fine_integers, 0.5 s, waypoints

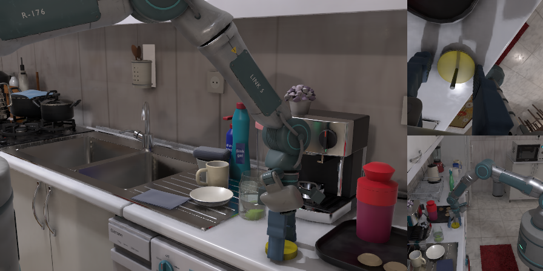R 577 -328 16, -13 -3 -99, -96 -25 14, 80. Camera -115 -745 439, 73 65 -21, 67 -74 0
57701,-32812,1554,23974,-18554,-1294,7981

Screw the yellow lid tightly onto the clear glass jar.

57702,-32807,1546,23984,-18548,-1266,5181
